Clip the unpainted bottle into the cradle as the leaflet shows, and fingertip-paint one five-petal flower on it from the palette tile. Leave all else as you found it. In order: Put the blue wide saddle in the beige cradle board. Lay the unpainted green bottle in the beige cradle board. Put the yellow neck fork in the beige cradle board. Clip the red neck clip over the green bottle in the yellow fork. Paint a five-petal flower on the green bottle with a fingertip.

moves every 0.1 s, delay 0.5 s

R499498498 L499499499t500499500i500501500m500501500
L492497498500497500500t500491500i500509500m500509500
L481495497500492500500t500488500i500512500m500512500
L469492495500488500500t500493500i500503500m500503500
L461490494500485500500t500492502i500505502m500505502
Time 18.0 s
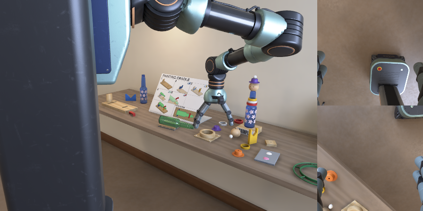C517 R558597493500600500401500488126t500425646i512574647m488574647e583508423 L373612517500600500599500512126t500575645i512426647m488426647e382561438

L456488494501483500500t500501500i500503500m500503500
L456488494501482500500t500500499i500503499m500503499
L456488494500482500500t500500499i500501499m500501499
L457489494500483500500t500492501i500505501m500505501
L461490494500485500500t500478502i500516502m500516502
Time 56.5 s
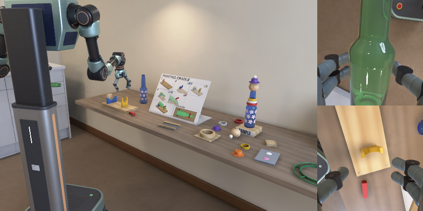C517 R437608704507596528581478555064t500459646i512540647m488540646e413569612 L293602702500600500480500402054t500537645i512466647m488465647e259560632

R497473483522500496500 L489496497
R499484490513500497500 L494497498500501500500
hold
hold
R501500500
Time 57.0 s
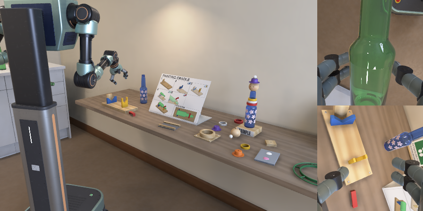C517 R435588694515569571577446535064t500459646i512540647m488540646e404570581 L283600700500600500475500403054t500537645i512466647m488465647e243548632

hold
R500499498501500500500
hold
L501498498
hold
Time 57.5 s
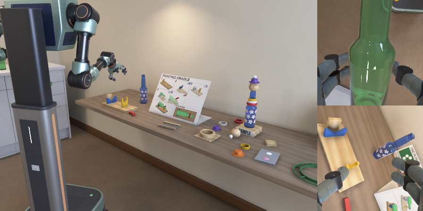C517 R434586693517563576576442531064t500459646i512540647m488540646e402568574 L282600701500600500475500403054t500537645i512466647m488465647e240545633

hold
hold
hold
B501498499
B503492495
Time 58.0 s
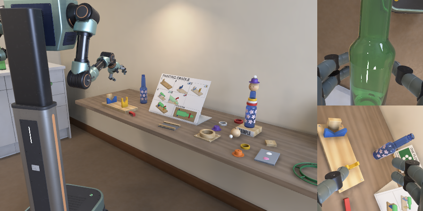C517 R434586692517562576576442531064t500459646i512540647m488540646e402568574 L282600700500600500475500403054t500537645i512466647m488465647e240545633

B506484489
B509474482
B512466476
B515458471
B518451467
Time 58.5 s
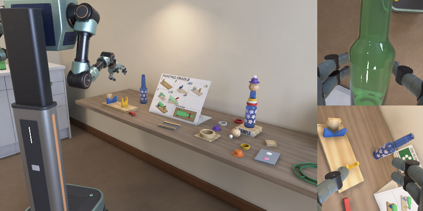C517 R436585692518562576576442530064t500459646i512540647m488540646e403568574 L284600701501600500474500404054t500537645i512466647m488465647e242545633

B519446464
B520440460
B521437457
B522434454
Li500520495m500521495 B522434454
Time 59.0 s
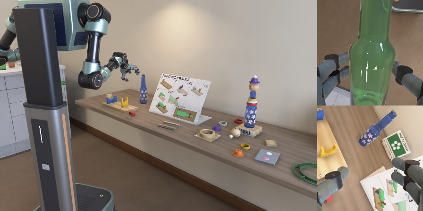C517 R470586684525562574578442522064t500459646i512540647m488540646e422568570 L319600709500600500464500407054t500537645i512466647m488465647e266546645

L501498498 B522433455
B522434455
B521438457
B521440459
B519445463
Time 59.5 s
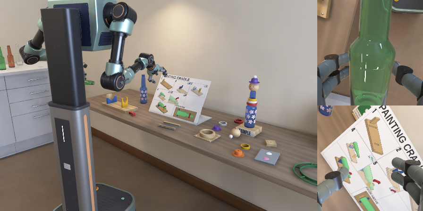C517 R514586667535562570581442511064t500459646i512540647m488540646e453568560 L369600713500600500451500413054t500537645i512466646m488465647e311545658

B517450466
B514458471
B512466476
B509475482
B507483488
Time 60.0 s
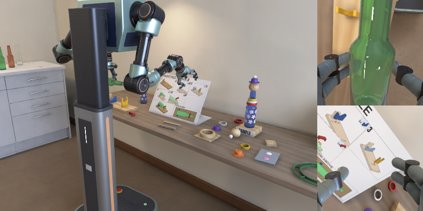C517 R559586642546562563582442498064t500459646i512540647m488540646e481568546 L423600710500600500438500422054t500537645i512466646m488465647e357545665

R498498501500500500500 B503492495
hold
hold
R498499499
hold
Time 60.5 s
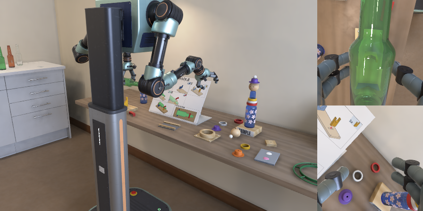C517 R581586625551562560581442491064t500459646i512540647m488540646e495568537 L450599704500600500432500427054t500537645i512466646m488465647e381545665

hold
hold
hold
hold
L489503507
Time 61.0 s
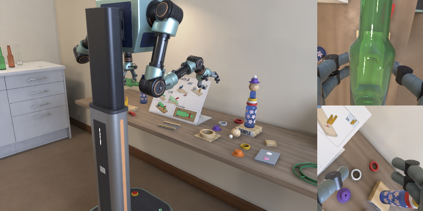C517 R580586625551562559581442491064t500459646i512540647m488540646e496568536 L450600705500600500432500427054t500537645i512466646m488465647e381545665

L478509516
L469514522
L464516526
L462518528
L463519527
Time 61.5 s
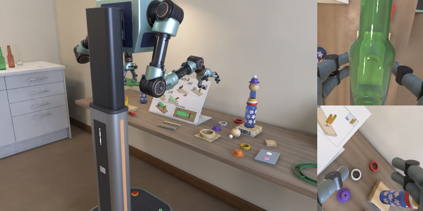C517 R581586625551562559581442491064t500459646i512540647m488540646e496568536 L449600706500600500432500427054t500537645i512466646m488465647e380543666

L468522524501501500500
L473526520
L484526511
L494523503
L500513499
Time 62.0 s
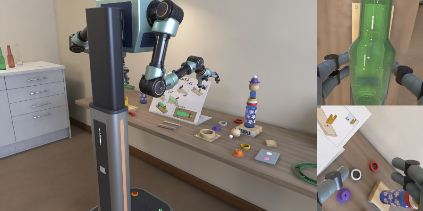C517 R581586625551562559581442491064t500459646i512540647m488540646e496568536 L429611721500600500431500427054t500537645i512466646m488465647e371528673

L501504498
hold
L500498498
L500498499
L502502500
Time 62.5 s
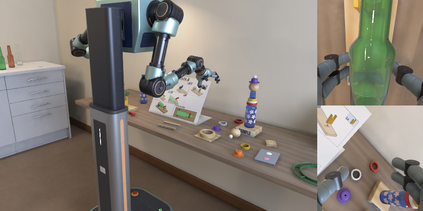C517 R581586625551562559581442491064t500459646i512540647m488540646e496568536 L423623726501600500431500428054t500537645i512466646m488465647e375536669

L503506501
L502509500
L500509500500500500500
L499510500
L499510500
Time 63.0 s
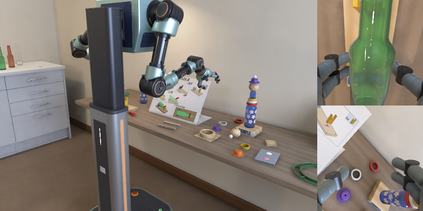C517 R581586625551562559581442491064t500459646i512540647m488540646e496568536 L423624726500600500431501428054t500537645i512466646m488465647e376538668

L499510500
L498510500
L499509499
L500506499
hold
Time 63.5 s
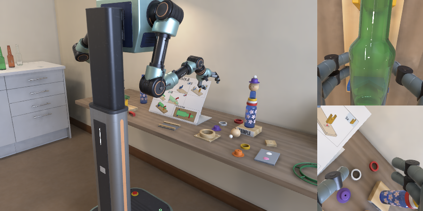C517 R581586625551562559581442491064t500459646i512540647m488540646e496568536 L424630727501600500431500428054t500537645i512466646m488465647e380543666

hold
L500498498
hold
hold
L500500499
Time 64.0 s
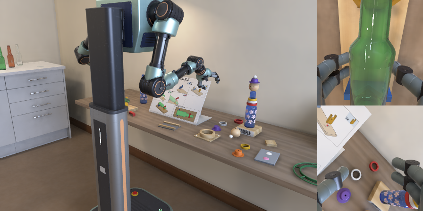C517 R581586625551562559581442491064t500459646i512540647m488540646e496568536 L423634727501600500431500428054t500537645i512466646m488465647e383547665

L500502499
L500504498
L500498499
hold
hold
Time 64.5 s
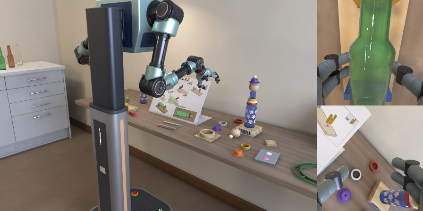C517 R581586625551562559581442491064t500459646i512540647m488540646e496568536 L423635727500600500431500428054t500537645i512466646m488466647e383547665

hold
L500498498
hold
hold
Lt500483497i500514497m500515497
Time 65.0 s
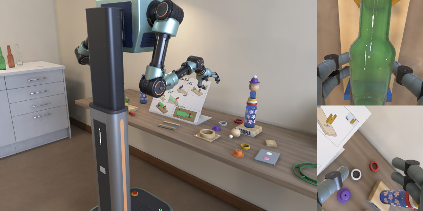C517 R581586625551562559581442491064t500459646i512540647m488540646e496568536 L423635728500600500431500428054t500537645i512466646m488466646e383547665

Lt500495499i500504499m500504499
L500498498t500501500i500499500m500499500
Lt500502500i500498500m500498500
Lt500503500i500497500m500497500
Lt500504500i500495500m500495500
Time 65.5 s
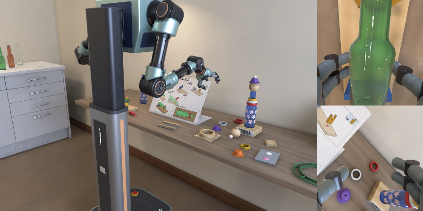C517 R581586625551562559581442491064t500459646i512540647m488540646e496568536 L423635728500600500431500428054t500538645i512466646m488466647e383547665

Lt500508500i500490500m500490500
L500496499m500492500
L500485499t500504500
L501473498i500498500
L510467491500502500500
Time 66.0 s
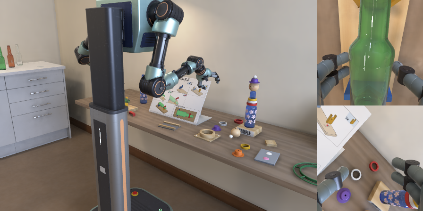C517 R581586625551562559581442491064t500459646i512540647m488540646e496568536 L423635727500600500431500428062t500541645i512462646m488462647e383547665

L520467483500507500500
L527475479500521500500
L531484476500535500500
L535490474499541500500
L540491471500542500500
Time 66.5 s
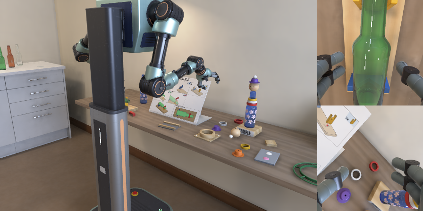C517 R581586625551562559581442491064t500459646i512540647m488540646e496568536 L425625726500600500430500429076t500547645i512454647m488454647e378541667

L541492469500541500500
L540494468500541500500
L537497468500543500500
L530501468500541500500
L523508465500534500500
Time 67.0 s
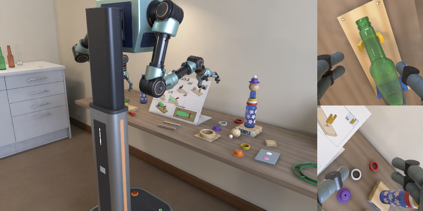C517 R581586625551562559581442491064t500459646i512540647m488540646e496568536 L444617712501600500401501487076t500547645i512454647m488454647e382547663

L515516463500525500500
L501525463500518500500
L490530466500514500500
L486530471500511500500
L488525477500509500500
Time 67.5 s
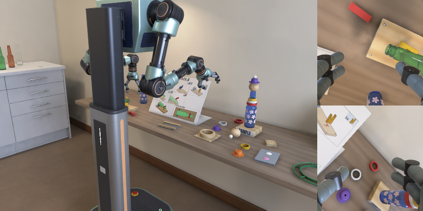C517 R581586625551562559581442491064t500459646i512540647m488540646e496568536 L460617697501600500414501551076t500547645i512454647m488454647e399564645

L493514487
hold
hold
hold
hold
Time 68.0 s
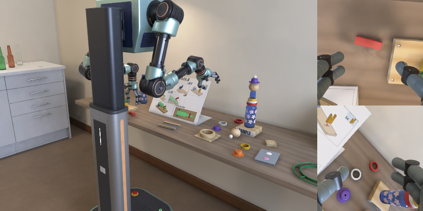C517 R581586625551562560581442491064t500459646i512540647m488540646e496568536 L457632680500600500430500571076t500547645i512454647m488454647e399566627

hold
hold
L500499500
hold
L500500500
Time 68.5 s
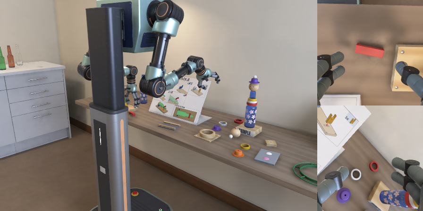C517 R581586625551562560581442491064t500459646i512540647m488540646e496568536 L456633679500600500430500572076t500547645i512454647m488454647e399565626

hold
hold
L501510499501501500500
L502522500
L502528500
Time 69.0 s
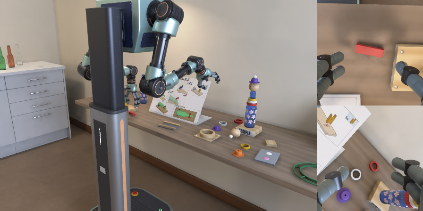C517 R581586625551562560581442491064t500459646i512540647m488540646e496568536 L457633680500600500430500572076t500547645i512454647m488454647e399565626

L501527500
L500524500
L500516500
L499508499
hold
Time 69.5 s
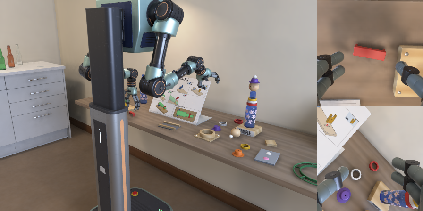C517 R581586625551562560581442491064t500459646i512540647m488540646e496568536 L457642680500600500431500572076t500547645i512454647m488454647e402567625

hold
hold
Lt500496500i500504500m500504500
Lt500488500i500512500m500512500
Lt500488500i500512500m500512500
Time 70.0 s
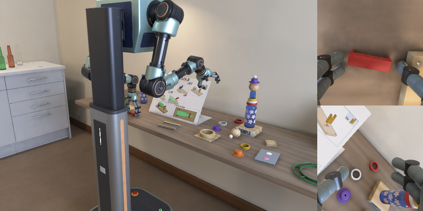C517 R581586625551562560581442491064t500459646i512540647m488540646e496568536 L457649680500600500431500572076t500547645i512454647m488454647e405567625

Lt500488500i500512500m500512500
Lt500492500m500512500
Lt500499500i500501500m500508500
Lt500491498i500508499m500504499
Lt500482495i500516497m500507497
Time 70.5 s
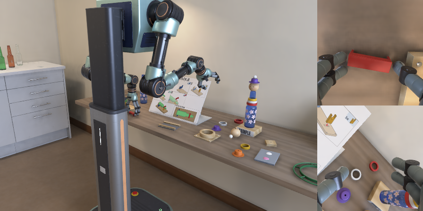C517 R581586625551562560581442491064t500459646i512540647m488540646e496568536 L457649680500600500431500572058t500538646i512462647m488463647e405567625

L500497500t500475493i500522495m500512496
L500484500t500478494
L499469501t500478494i500528494m500509498
L494461508500496500500t500479494i500531494
L490461517500489500500
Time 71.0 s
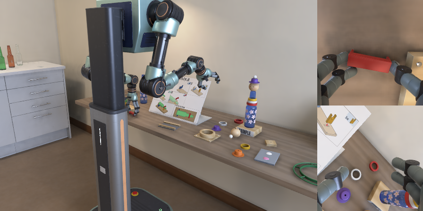C517 R581586625551562560581442491064t500459646i512540647m488540646e496568536 L457648680500600500431500572047t500533645i512462647m488476645e405567625

L488469521500475500500i500531493
L488477521499461500500
L487480522499454500500
L486479524500452500500
L485479526500452500500
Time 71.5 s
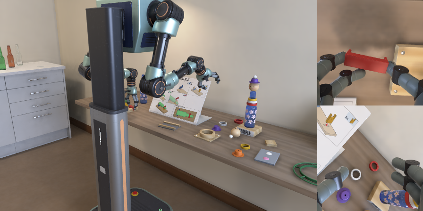C517 R581586625551562560581442491064t500459646i512540647m488540646e496568536 L455634684500600501426500567039t500530645i512459647m488487642e397565630

L485480527500452500500
L485482526500451500500
L486485524500452500500
L486487523500457500500
L486492522500463500500
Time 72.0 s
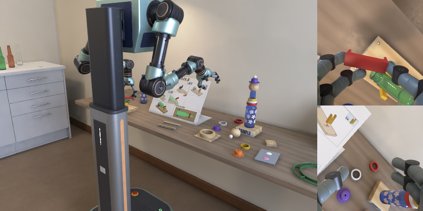C517 R581586625551562560581442491064t500459646i512540647m488540646e496568536 L447621698500600500401500484039t500530645i512459647m488487642e385556648

L490507516501478500500
L494520509
L498516502
L500505500
hold
